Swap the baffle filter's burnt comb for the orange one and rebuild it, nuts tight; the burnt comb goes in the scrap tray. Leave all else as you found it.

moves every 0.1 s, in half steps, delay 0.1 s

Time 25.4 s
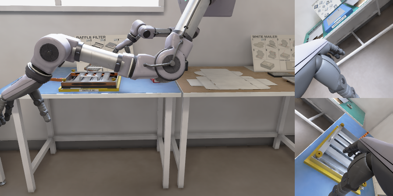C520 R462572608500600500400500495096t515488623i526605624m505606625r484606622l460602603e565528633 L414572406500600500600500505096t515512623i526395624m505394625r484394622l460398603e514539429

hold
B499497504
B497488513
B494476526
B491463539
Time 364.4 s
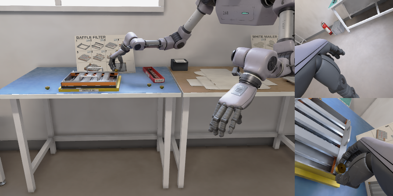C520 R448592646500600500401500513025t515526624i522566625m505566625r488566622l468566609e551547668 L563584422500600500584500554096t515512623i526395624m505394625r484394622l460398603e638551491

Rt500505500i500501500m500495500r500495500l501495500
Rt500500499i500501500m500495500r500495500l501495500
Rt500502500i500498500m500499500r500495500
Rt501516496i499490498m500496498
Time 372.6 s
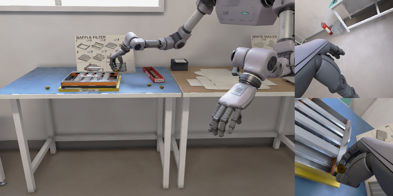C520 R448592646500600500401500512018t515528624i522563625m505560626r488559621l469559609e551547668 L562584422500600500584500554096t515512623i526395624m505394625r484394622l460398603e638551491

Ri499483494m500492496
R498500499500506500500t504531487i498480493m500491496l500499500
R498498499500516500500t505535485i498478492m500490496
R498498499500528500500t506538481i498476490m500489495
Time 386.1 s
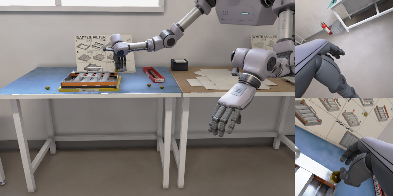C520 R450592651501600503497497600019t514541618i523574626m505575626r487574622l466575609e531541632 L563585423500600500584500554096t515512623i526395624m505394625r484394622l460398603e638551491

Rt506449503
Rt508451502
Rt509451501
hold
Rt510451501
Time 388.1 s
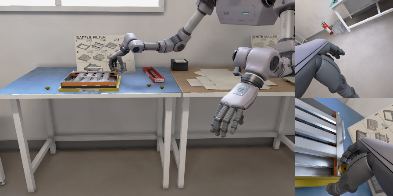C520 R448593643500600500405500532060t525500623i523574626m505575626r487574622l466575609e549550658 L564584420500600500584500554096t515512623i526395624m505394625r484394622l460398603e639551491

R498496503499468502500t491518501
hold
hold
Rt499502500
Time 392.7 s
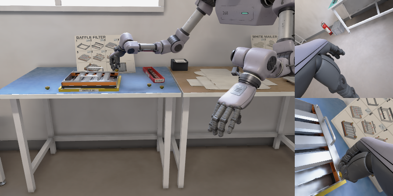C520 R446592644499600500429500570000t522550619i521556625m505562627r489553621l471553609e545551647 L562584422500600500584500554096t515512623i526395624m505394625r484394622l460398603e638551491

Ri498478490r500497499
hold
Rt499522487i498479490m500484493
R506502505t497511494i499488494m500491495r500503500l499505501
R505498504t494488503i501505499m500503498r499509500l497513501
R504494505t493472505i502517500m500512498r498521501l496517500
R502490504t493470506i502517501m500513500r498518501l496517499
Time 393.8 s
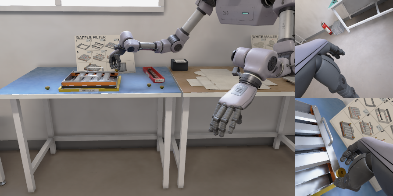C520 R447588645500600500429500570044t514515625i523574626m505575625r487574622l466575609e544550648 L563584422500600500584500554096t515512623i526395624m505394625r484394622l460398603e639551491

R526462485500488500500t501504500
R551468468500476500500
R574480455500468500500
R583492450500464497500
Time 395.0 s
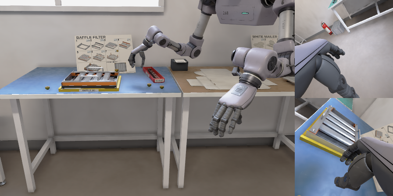C520 R486581620500600500401500513040t515519625i523574626m505574625r487575622l466575609e575561656 L563584422500600500584500554096t515512623i526395624m505394625r484394622l460398603e638551491

R572502454498462499500
R574506455498464499500
R574510455500464500500
R573516452500462500500
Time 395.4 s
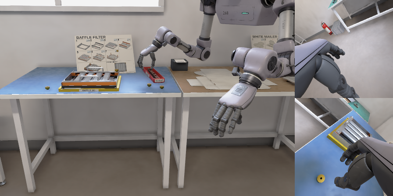C520 R501581610500600500401500485040t515519625i523574626m505574625r487575622l466575609e589564650 L563584422500600500584500554096t515512623i526395624m505394625r484394622l460398603e638551491

R573526452498462499500
R571536456498464499500
R560550463498466499500
R547562470498470499500
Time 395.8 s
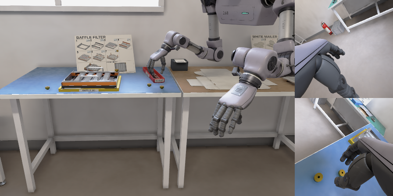C520 R516587600500600500409500459040t515519625i523574626m505574625r487575622l466575609e607565639 L563584422500600500584500554096t515512623i526395624m505394625r484394622l460398603e638551491

R528556483500478500500
R512542494500486500500
R503524500
hold
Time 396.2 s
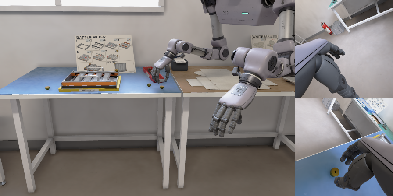C520 R521598597500600500416500446040t515519625i523574626m505574625r487575622l466575609e616563638 L563584422500600500584500554096t515512623i526395624m505394625r484394622l460398603e638551491

R500500500500498500500
hold
R498498499500500500500
R498500499
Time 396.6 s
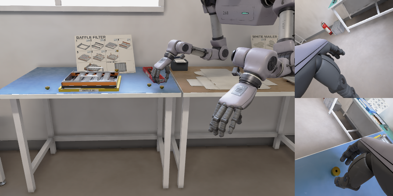C520 R521598597500600500416500446040t515519625i523574626m505574625r487575622l466575609e615563639 L563584422500600500584500554096t515512623i526395624m505394625r484394622l460398603e638551491

R500510497
R502518494
R502526494
R501528498
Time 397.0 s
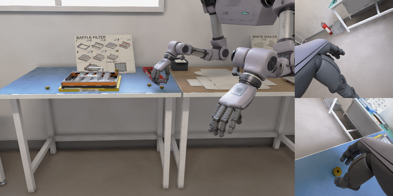C520 R521601596500600500416500446040t515519624i523574626m505574625r487575622l466575609e616563638 L563584422500600500584500554096t515512623i526395624m505394625r484394622l460398603e638551491

R500524500
R500518500
R500510500
hold
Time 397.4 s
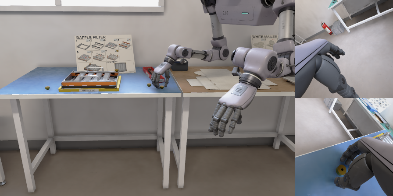C520 R522606596500600500416500446040t515519625i523574626m505574625r487575622l466575609e616563639 L563584422500600500584500554096t515512623i526395624m505394625r484394622l460398603e638551491

hold
Rt500502500i500498500m500499500r500498500l501498500
Rt500505500i499494500m500496500r500495500l501494500
Rt500505500
Rt500505500i499494500m500496501r500495500l501495500
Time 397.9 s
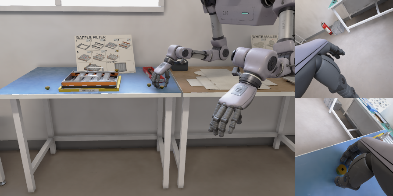C520 R521606596500600500416500446037t515521625i523572626m505573625r487573622l467572609e616563639 L563584422500600500584500554096t515512623i526395624m505394625r484394622l460398603e638551491

Rt500505500i499494500m500496501r500495500l501495500
Rt500505500i499494500m500495500r500495500
Rt500505500i499494500m500494500r500495500l501496500
Rt500502500i499494500m500494500r500495500l501496500
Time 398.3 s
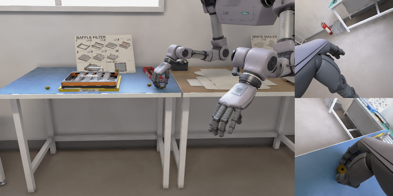C520 R521606596500600500416500446024t515527625i522564626m505567626r488566622l468566609e616563639 L563584422500600500584500554096t515512623i526395624m505394625r484394622l460398603e638551491

Rt500500499i500499500m500494500r500495500l501496500
Ri500499499m500494499r500495500l501496500
Rt500502499i500497499m500499499r501494500l501496500
Rt501510498i499493498m500499499r501494500l501494500
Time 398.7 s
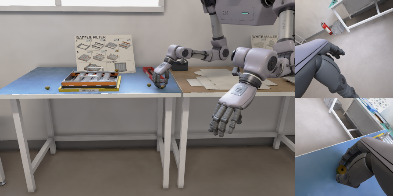C520 R521606596500600500416500446021t515526624i522562626m505561626r488560622l469561609e616563639 L563584422500600500584500554096t515512623i526395624m505394625r484394622l460398603e638551491

Rt501515497i499491498m500498499
Rt501515497
R500498500t502514497i499491498m500496499
R500490500i499490497m500496498
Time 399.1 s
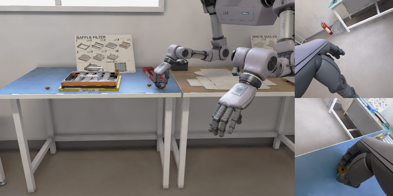C520 R521606596500600500416500446018t514528624i522561626m505562626r489554622l470555609e616563639 L563584422500600500584500554096t515512623i526395624m505394625r484394622l460398603e638551491

R500478500m500495498
R496458499500496500500
R487440498500492500500t502514496
R458432496500484500500t502515496i499489496
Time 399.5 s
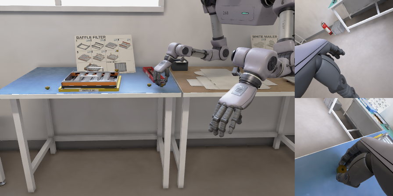C520 R521601596500600500416500445018t514528624i522561626m505561625r489554622l470555609e616563638 L563584422500600500584500554096t515512623i526395624m505394625r484394622l460398603e638551491

R430436493498474499500t502517495i499488496m500495498
R404450491500468500500t502518495
R393468490500466500500t503518495
R391484488501464498500
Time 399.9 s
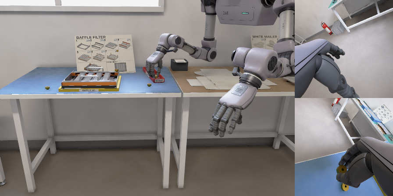C520 R508588595500600500427500432018t514529624i522561626m505561625r489554622l470555609e594565646 L563584422500600500584500554096t515512623i526395624m505394625r484394622l460398603e638551491

R388492489498464499500
R386496489497464500500
R386498489499464502500
R388500489500466500500
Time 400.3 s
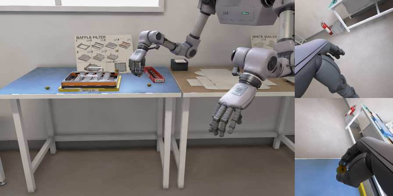C520 R485586592501600500447501415018t514529624i522561626m505561625r489554622l470555609e564559651 L563584422500600500584500554096t515512623i526395624m505394625r484394622l460398603e638551491

R390500487500468500500
R396500489499470502500
R407500490499474502500
R433500492499482502500
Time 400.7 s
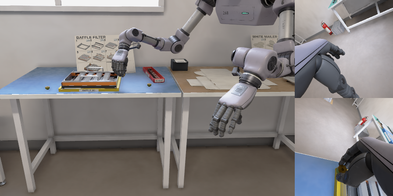C520 R462586590501600500469500405018t514529624i522561626m505561625r489554622l470555609e541549640 L562584422500600500584500554096t515512623i526395624m505394625r484394622l460398603e638551491

R453498492500488503500
R477500498
hold
R500502500
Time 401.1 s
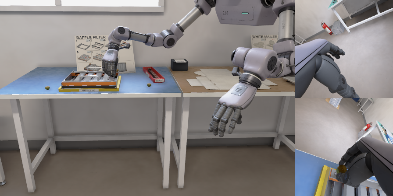C520 R451586589500600500479500402018t514529624i522561626m505561625r489554622l470555609e531541633 L562584422500600500584500554096t515512623i526395624m505394625r484394622l460398603e638551491

hold
R500502500
R502508501
R504514501
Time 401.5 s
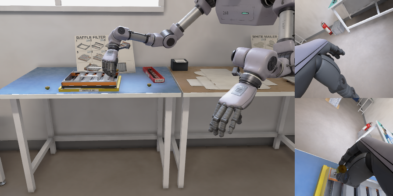C520 R451586589500600500479500402018t514529624i522561626m505561625r489554622l470555609e531541632 L563584422500600500584500554096t515512623i526395624m505394625r484394622l460398603e638551491

R506518499
R504516498
R501514498
R500512500500504500500
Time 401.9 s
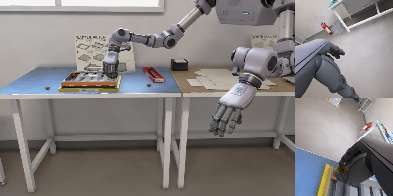C520 R452589589500600500479500402018t514529624i522561626m505561625r489554622l470555609e532542632 L563584422500600500584500554096t515512623i526395624m505394625r484394622l460398603e638551491

R500506500500522500500
R498502499500546500500
R498502499500568500500
R498502499500584500500
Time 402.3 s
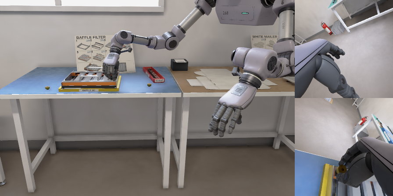C520 R451591589500600500463500407018t514528624i522561626m505561625r489554622l470555609e535545633 L563584422500600500584500554096t515512623i526395624m505394625r484394622l460398603e638551491

R498502499500592500500
R497502498500596500500
R497502498502596501500
R497502498502588501500
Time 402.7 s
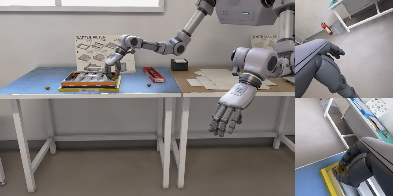C520 R451591589501600500415501447018t514528624i522561626m505561625r489554622l470555609e546553629 L563584422500600500584500554096t515512623i526395624m505394625r484394622l460398603e638551491

R498500499500556503500
R498500499502524501500
hold
hold
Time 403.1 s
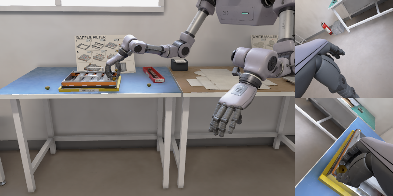C520 R451591589500600499401500487018t514528625i522560626m505561625r489554622l470555609e550555621 L563584422500600500584500554096t515512623i526395624m505394625r484394622l460398603e638551491

Rt504514496i499492497m500496498
Rt501505499i500497499m500499499
Rt500499500i500501500m500501500
Rr500501500l500501500
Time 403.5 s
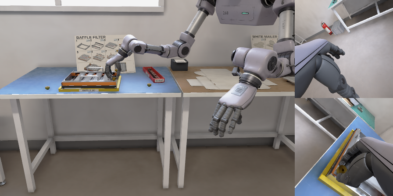C520 R451591589500600500401500487019t514527625i522560626m505561625r489554622l470555609e550554621 L563584422500600500584500554096t515512623i526395624m505394625r484394622l460398603e638551491

Ri500501500m500501500r500502500l500502500
Rt500500499i500501500m500501500r500502500
Rt500498500i500503500m500503500r500504500l499504500
Rt501495500i501508500m500507500r499508500l498507500
Rt501492500i501511500m500509500r499514500l498510500
Ri501510500m500509500r499511500l497514500
